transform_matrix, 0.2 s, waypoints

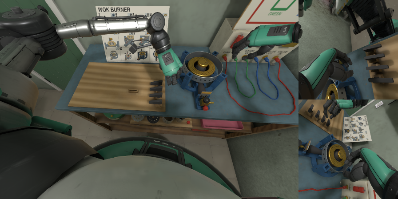R 536 -258 223, 34 -3 -94, 23 97 6, 19, tips 15 30 124, 24 64 125, 6 64 125, -10 40 66, -21 39 60. L 418 7 138, 18 -22 -96, 83 56 3, 14, tips 15 -33 124, 23 -62 126, 6 -61 125, -10 -40 66, -21 -39 60. Base. Head 14 57. Camera 105 17 512, 45 13 -88, 24 -97 -2
right matrix: -0.910 0.233 0.344 0.536 0.238 0.971 -0.028 -0.258 -0.341 0.056 -0.939 0.223; gripper: 0.019; thumb: 0.015 0.030 0.124; index: 0.024 0.064 0.125; middle: 0.006 0.064 0.125; ring: -0.010 0.040 0.066; little: -0.021 0.039 0.060
left matrix: -0.531 0.827 0.184 0.418 0.799 0.561 -0.215 0.007 -0.281 0.033 -0.959 0.138; gripper: 0.014; thumb: 0.015 -0.033 0.124; index: 0.023 -0.062 0.126; middle: 0.006 -0.061 0.125; ring: -0.010 -0.040 0.066; little: -0.021 -0.039 0.060
base: 0.000 0.000 0.000
head: 0.248 0.999

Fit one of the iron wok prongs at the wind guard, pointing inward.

right matrix: -0.910 0.233 0.344 0.536 0.238 0.971 -0.028 -0.258 -0.341 0.056 -0.938 0.223; gripper: 0.020; thumb: 0.015 0.029 0.125; ring: -0.010 0.040 0.065
left matrix: -0.415 0.902 0.124 0.388 0.870 0.433 -0.236 0.018 -0.267 0.010 -0.964 0.129
